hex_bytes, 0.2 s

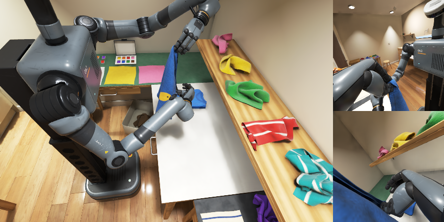R 112 620 689, -47 31 83, 87 0 49, 36, tips 17 21 123, 26 73 125, 6 73 124, -15 73 121. L 64 354 644, -53 83 -16, 11 26 96, 0, tips 16 -39 124, 24 -51 125, 6 -50 126, -13 -48 121. Base. Camera 1721, 4 77 64, 100 -5 0

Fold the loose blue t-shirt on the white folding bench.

8008008008008008009EE800800800800800800800800800800800800800800800800800800FFF800800800800800800800800800800800800800800800
